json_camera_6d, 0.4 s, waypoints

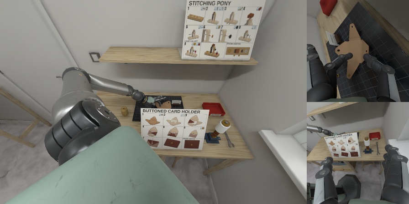R 426 222 196, -17 -33 93, 98 3 19, 126, tips 0 -75 145, 23 74 147, 0 74 147, -23 74 147. L 43 48 869, 70 42 58, -50 86 -2, 26, tips 0 23 145, 23 -101 130, 0 -21 146, -23 -101 130. Base. Head 48 47. Camera 753, 0 -68 -73
{"right": {"position": [0.426, 0.222, 0.196], "rotation": [0.092, -0.943, -0.319, 0.982, 0.033, 0.187], "gripper": 0.126, "thumb": [0.000, -0.075, 0.145], "index": [0.023, 0.074, 0.147], "middle": [0.000, 0.074, 0.147], "ring": [-0.023, 0.074, 0.147]}, "left": {"position": [0.043, 0.048, 0.869], "rotation": [0.507, 0.278, -0.816, -0.502, 0.865, -0.017], "gripper": 0.026, "thumb": [0.000, 0.023, 0.145], "index": [0.023, -0.101, 0.130], "middle": [0.000, -0.021, 0.146], "ring": [-0.023, -0.101, 0.130]}, "base": [0.000, 0.000, 0.000], "head": [0.836, 0.821]}

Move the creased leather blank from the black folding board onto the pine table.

{"right": {"position": [0.426, 0.221, 0.196], "rotation": [0.092, -0.943, -0.320, 0.982, 0.033, 0.186], "gripper": 0.126, "thumb": [0.000, -0.075, 0.145], "index": [0.023, 0.074, 0.147], "middle": [0.000, 0.074, 0.147], "ring": [-0.023, 0.074, 0.147]}, "left": {"position": [0.037, 0.068, 0.884], "rotation": [0.514, 0.274, -0.813, -0.497, 0.867, -0.022], "gripper": 0.026, "thumb": [0.000, 0.023, 0.145], "index": [0.023, -0.103, 0.129], "middle": [0.000, -0.021, 0.146], "ring": [-0.023, -0.103, 0.129]}, "base": [0.000, 0.000, 0.000], "head": [0.835, 0.820]}
